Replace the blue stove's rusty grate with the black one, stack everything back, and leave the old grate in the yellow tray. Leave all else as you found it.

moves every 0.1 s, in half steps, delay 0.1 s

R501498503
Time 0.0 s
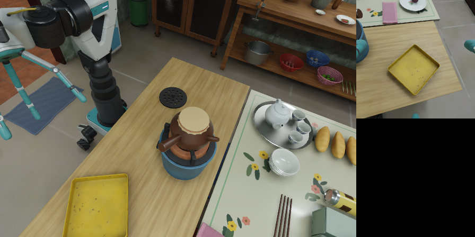C552 R426606326544574450413522455175t500404700i583548700m417548700e313588365

hold
R501500503e492496507
Re489488510
Re485480513
Re484472515
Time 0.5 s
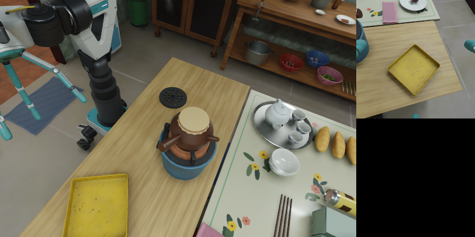C552 R426606326544574450413522455175t500404700i583548700m417548700e313587365

Re481468516
Re481462516
Re481462516
R500496504e481462516
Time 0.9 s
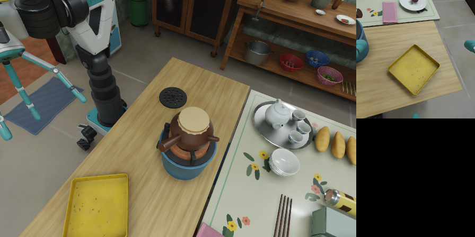C552 R426606326544574450413522455175t500404700i583548700m417548700e311582367

Re484468515
Re488474512
R501496503
hold
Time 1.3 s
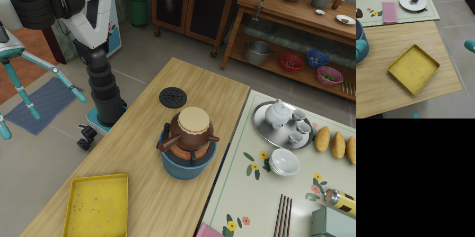C552 R426606326544574450413522455175t500404700i583548700m417548700e309576368

hold
hold
R524496509504494502500
R552496516509486504500
R588496525515476510500
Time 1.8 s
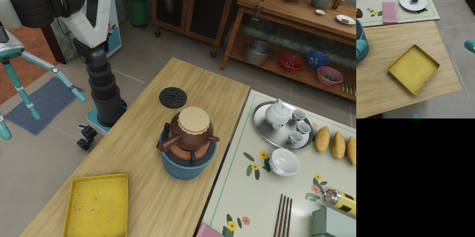C552 R427606327544575450413522455175t500404700i583548700m417548700e309575367

R615496529518468513500
R632492535520462514500
R642488537519458516500
R646486537518456518500
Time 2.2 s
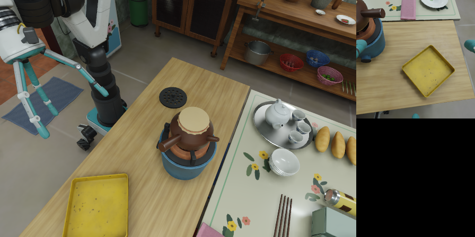C552 R442606331546581465420521444175t500404700i583548700m417548700e326575347

R649484536516456519500e719558381
R650486534512456521500e728550410
R650486534507456523500
R649492532500458527500
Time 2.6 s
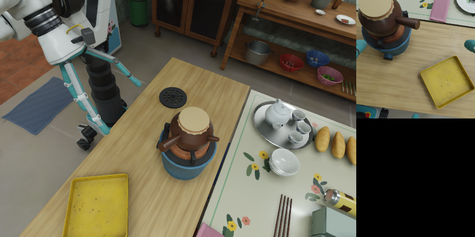C552 R466605337544589485434520428175t500404700i583548700m417548700e362584325

R651498528497462530500e705486485
R650510525489468532500e683452503
R648520524480474533500e662426518
R642530528473484525500e644418529
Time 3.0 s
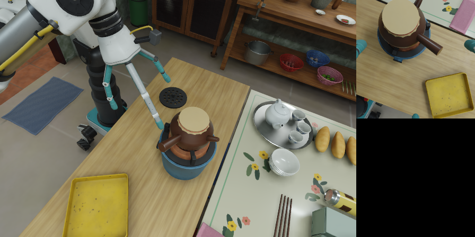C552 R490605342530595493449510415175t500404700i583548700m417548700e398583320

R633536533470494517500
R614534535472502507500
R594530536477506498500
R570522534483506494500
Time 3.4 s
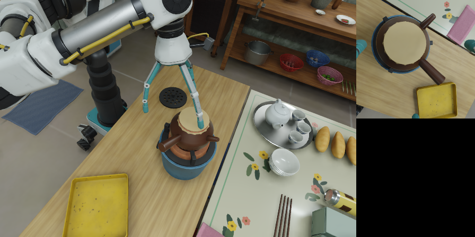C552 R511611346519596481454491411175t500404700i583548700m417548700e422572326

R549518528488506492500e530474517
R529510518
hold
hold
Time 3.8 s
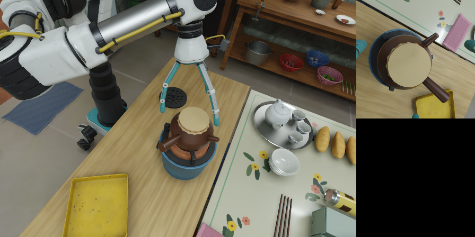C552 R522615349520594473451486414175t500404700i583548700m417548700e430569330

hold
hold
hold
hold
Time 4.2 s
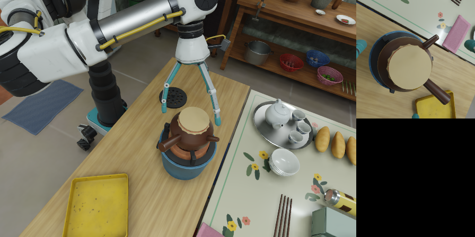C552 R522615349521594472451486414175t500404700i583548700m417548700e430568330

R500496504
R499496506
R499494506
hold
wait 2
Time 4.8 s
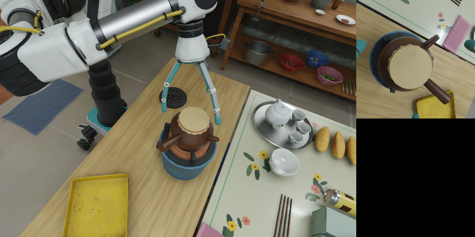C552 R522614350521594472451486414175t500404700i583548700m417548700e431568330

R500516500502502501500
R502536496506506501500
R503566490513514504500
R502584486517518506500
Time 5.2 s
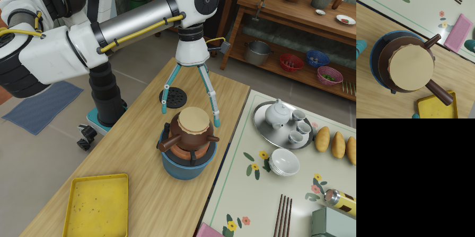C552 R522618350520594474449487415175t500404700i583548700m417548700e431569330

R502596487514516507500
R503596495
R500586500
R500572504
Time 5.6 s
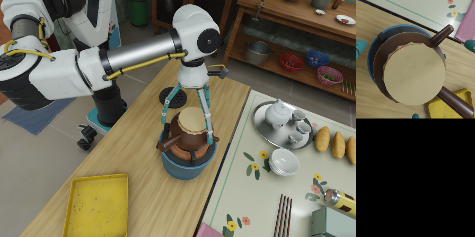C552 R522633348515597480443492418175t500404700i583548700m417548700e431577329

R498556504
R498540504
R498524504
hold
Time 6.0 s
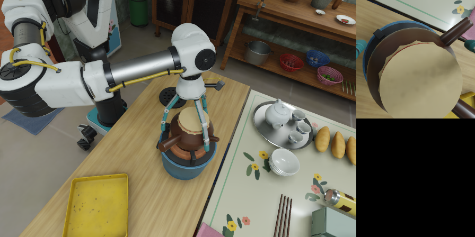C552 R522643348515597480443492418175t500404700i583548700m417548700e430582328

hold
hold
Rt500503500i498499500m502499500
Rt500508500i493496500m507496500
Rt500512500i490494500m510494500
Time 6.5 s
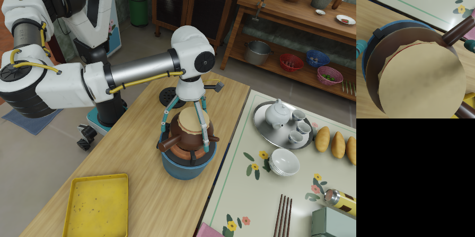C552 R522644348515597480443492418175t500406700i582547700m418547700e430582328

Rt500511500i490494500m510494500
Rt500511500i490495500m510495500
Rt500511500i490495500m510495500
Rt500511500i491495500m509495500
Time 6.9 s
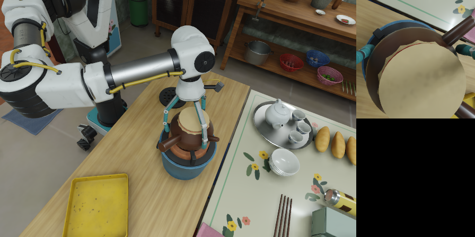C552 R522644348515597480443492418145t500421700i568540700m432540700e430582328

Rt500499500i501500500m499500500
Rt500515502i480488502m519488502
Rt500532501i459476500m541476500
Rt500547498i442466494m558467494
R499484502
R499468502t500544499m556465494
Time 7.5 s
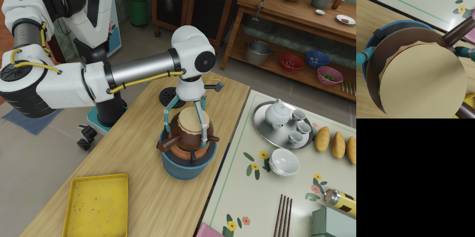C552 R522644348515597480443492418137t500426699i565539700m435539700e430582328

R499452502i443464494
R500442504i444464494m557464494
R497444507
R497454505
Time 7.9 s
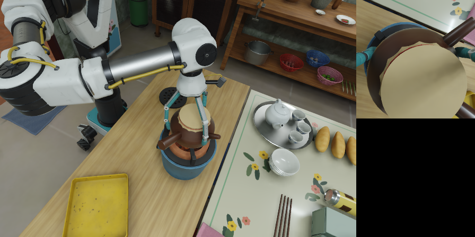C552 R522638348515597480443492418137t500427699i565540700m435539700e430580328

hold
R498480504
hold
hold
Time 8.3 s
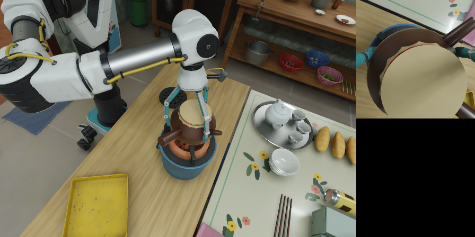C552 R522634348515597480443492418137t500427699i565540700m435539700e430578329

hold
R513488524500496500500
R527482546500492500500
R550478577498486499500
R563476599498480499500
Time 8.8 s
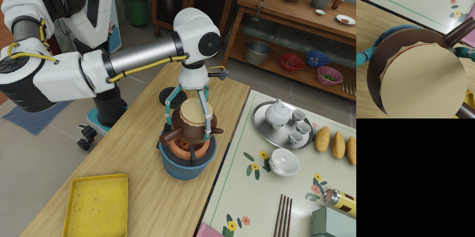C552 R524633350516597480444492417137t500427699i565540700m435539700e432578330

R573484615498474499500i445463494m557465494
R579492622500468500500
R578508624500464500500
R577524621500460500500
